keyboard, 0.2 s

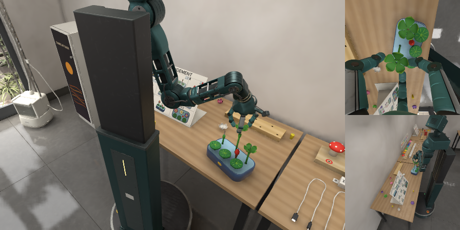R 297 629 748, 1 100 2, -96 1 -28, 50, tips 0 -52 152, 21 12 152, -20 12 153. Base. Camera 845, 1 61 80, 100 -1 0

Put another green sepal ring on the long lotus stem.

> f9 x15
